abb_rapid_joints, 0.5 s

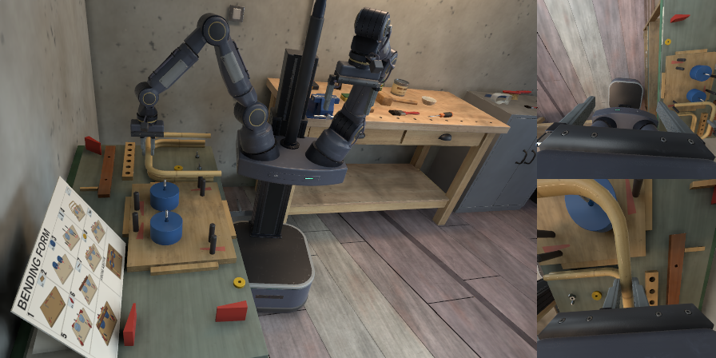R joints 68 11 -3 105 -8 45 -76, 174 -574 896, 0 0 -100, 17 -99 0, 19. L joints -41 35 -3 42 -15 115 33, 446 21 1259, 0 0 -100, 0 -100 0, 110. Torso joints 497. Base. Camera 1370 -349 1601, -83 17 -54, 9 98 16
T_ROB_R: MoveAbsJ [67.9,10.7,-3.4,105.4,-8.0,45.1,-76.2], vmax, fine, tool0;
T_ROB_R: g_MoveTo 19.4;
T_ROB_L: MoveAbsJ [-40.8,35.1,-3.0,41.9,-15.4,114.9,33.1], vmax, fine, tool0;
T_ROB_L: g_MoveTo 110.0;
Set_torso [496.9];
Set_base [0.0,0.0,0.0];

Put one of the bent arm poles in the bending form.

T_ROB_R: MoveAbsJ [52.5,17.9,-0.5,97.3,-15.1,49.6,-54.5], vmax, fine, tool0;
T_ROB_R: g_MoveTo 0.0;
T_ROB_L: MoveAbsJ [-40.8,35.0,-3.0,42.0,-15.3,114.8,33.1], vmax, fine, tool0;
Set_base [0.2,0.0,0.0];
